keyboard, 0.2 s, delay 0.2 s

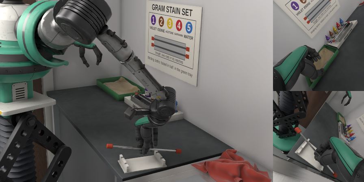R 30 512 996, 0 100 1, -41 -1 91, 0, tips 16 40 123, 22 50 126, 4 52 124, -12 48 121, -28 49 110. L -210 406 1698, 24 97 0, -97 24 -1, 34, tips 15 -23 124, 21 -72 125, 4 -72 125, -13 -72 122, -27 -74 109. Base. Camera 1422, 0 31 95, 100 -1 0

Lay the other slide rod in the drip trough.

R> d5 r10 w8 e1
